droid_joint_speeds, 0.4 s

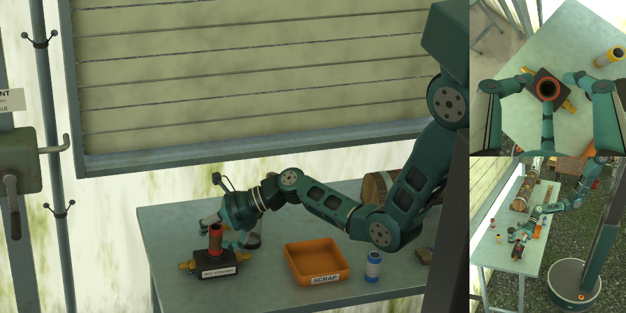R joints -31 11 79 58 -52 76, 472 339 119, 45 39 -81, 26 -92 -29, 53, tips 0 -34 152, 31 18 152, -31 18 152. Torso joints 837. Base. Camera -963 666 1254, 82 -21 -53, -23 -97 2

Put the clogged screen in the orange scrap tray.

[0.00, 0.01, -0.01, -0.03, -0.02, 0.04, 0.72, 0.000, 0.015, 0.000, -0.013, -0.008, 0.000, 0.013, -0.008, 0.000, 0.000, 0.000, 0.000, 0.000]
